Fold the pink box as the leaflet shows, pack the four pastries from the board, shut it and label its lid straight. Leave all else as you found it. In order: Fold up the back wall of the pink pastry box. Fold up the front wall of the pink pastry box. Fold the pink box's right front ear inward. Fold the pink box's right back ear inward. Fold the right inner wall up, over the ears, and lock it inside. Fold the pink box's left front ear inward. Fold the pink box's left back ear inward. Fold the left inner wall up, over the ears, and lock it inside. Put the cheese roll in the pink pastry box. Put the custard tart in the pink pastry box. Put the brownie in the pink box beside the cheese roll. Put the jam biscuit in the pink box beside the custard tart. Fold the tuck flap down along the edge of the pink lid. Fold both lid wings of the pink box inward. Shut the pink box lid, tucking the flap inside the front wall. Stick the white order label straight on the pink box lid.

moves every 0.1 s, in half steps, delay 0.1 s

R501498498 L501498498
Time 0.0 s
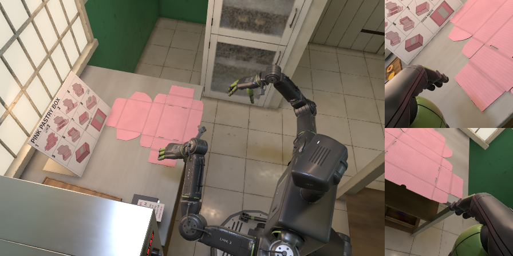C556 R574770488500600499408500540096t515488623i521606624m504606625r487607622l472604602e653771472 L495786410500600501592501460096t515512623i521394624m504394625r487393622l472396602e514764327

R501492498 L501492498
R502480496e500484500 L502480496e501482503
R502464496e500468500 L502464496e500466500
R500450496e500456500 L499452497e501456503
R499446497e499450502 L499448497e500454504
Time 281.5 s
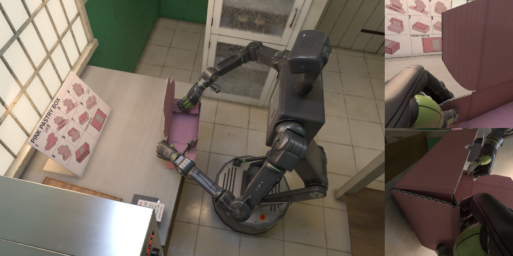C556 R502805503423564506491499400038t515527624i519583625m504575625r488573622l473575609e600763566 L482805441497568573594526479000t515462624i520448625m504449625r487453621l472451610e563780351

L498500499t498487495i500511495r501504498
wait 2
R500506500 Li499509496
R501504498t501505499
R500504496
R501504494t501507498i502493500m500499500
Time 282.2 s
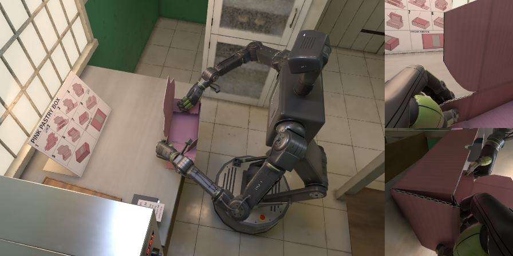C556 R502805503423564506491499400038t516526624i519583625m504575625r488573622l473575609e600763566 L482805441498569572595524479000t515462624i521448625m504450625r487453621l472451610e563780351

Rt501509498i502493500
Rt501511497m500499500
Rt501512497i501492500m500499500
Rt501513497m500499500
Rt501514496i501491499 Lm500500499r502505498
Rt501516496i502489499m500498500r500499500l500499500
Rt501517495
Rt501518495i502488499m500498499l500499500
Rt501514496i501491499 Lm500503499
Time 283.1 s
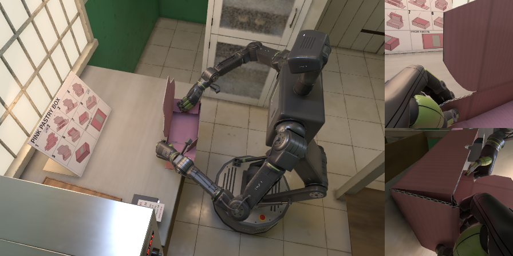C556 R502805503423564506491499400035t516526624i519582625m504572624r488572622l473575609e600763566 L482805441498569572595524479000t515462624i521448625m504449624r488454621l472451610e563780351

R502502496495500497500t500505499i500497500m500501500
R501498498488500496500t500499500i500501500m500502501r500502500l500502500
R501494503482500495500t500496500i500504500m500504501r500504500l500504500
R501492507477498493500t501499500i500501500m500501500r500502500l500502500
R499490511472498493500t500498500i500502500m500503500r500502500l500503500
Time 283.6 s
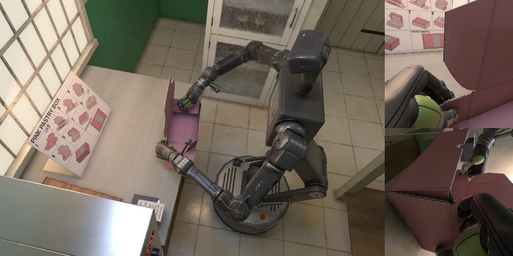C556 R502805503426568497491486401041t515524624i519585625m504575625r488575622l473577609e601762567 L481805441498569572595524479000t516462624i521447625m504450624r488455621l472451610e563780351

R499490511473498495500t500492500i501503500m500505500r500506500l500505500
R501494507483500498500t500491500i502504500m500506500l500505500
hold
Rt500496500i502501500
Rt500498501
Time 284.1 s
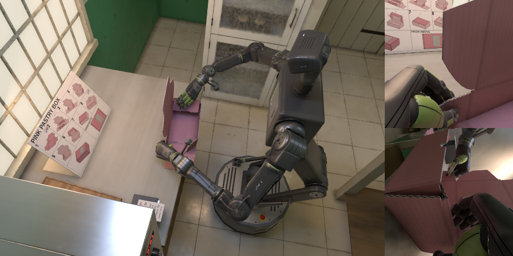C556 R501804504428568488491473404055t515515624i520590625m504581625r488581622l473582609e603764567 L481805441498569572595524479000t516462624i521447625m504450624r488455621l472451610e563780351

Ri502500501
Ri501499501
hold
Rm500500501
R503498499i500498500
hold
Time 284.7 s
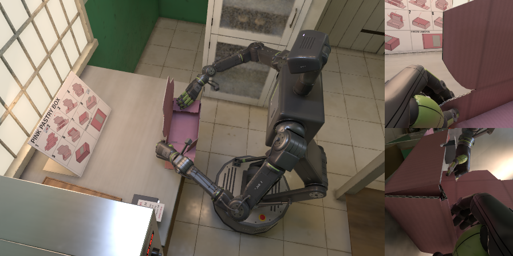C556 R502803504428568488491473404056t515514625i522589626m504581626r488581622l473582609e603764567 L481805441498569572595524479000t516462624i521447625m504450624r488455621l472451610e563780351

R503498499
Ri500498500
Ri500498499
hold
R501500498502500501500t500504500i500499500m500498500r500499500l500499500
R502500496504500502500t500507499i500498500m500497499
R501500494506500501500t500508499i500497501m500496499r500498500l500498500
